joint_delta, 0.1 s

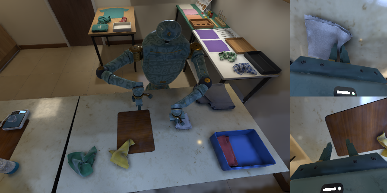R joints 100 55 -89 118 123 -109 7, 458 -241 150, 0 0 -100, 100 1 0, 44. L joints 89 7 -96 67 109 -107 98, 558 55 25, 1 21 -98, 1 -98 -21, 11. Torso joints 239. Base. Camera 1016 -236 981, -61 5 -79, 8 100 -1

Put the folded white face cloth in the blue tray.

L500503500502500500499496
